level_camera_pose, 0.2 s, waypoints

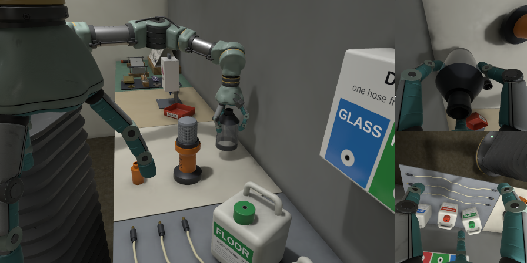R -126 166 212, 0 100 0, 7 0 100, 142, tips 0 -82 147, 71 41 147, -71 41 147. L 112 399 860, 0 100 0, -71 0 -70, 72, tips 0 42 146, 40 -23 146, -38 -22 146. Base. Camera 526, 1 44 90, 100 -2 0
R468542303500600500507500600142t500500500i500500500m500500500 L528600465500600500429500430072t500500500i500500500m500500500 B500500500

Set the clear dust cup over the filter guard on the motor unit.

L523585461500600500444500417057t500468489i459523481m540523481
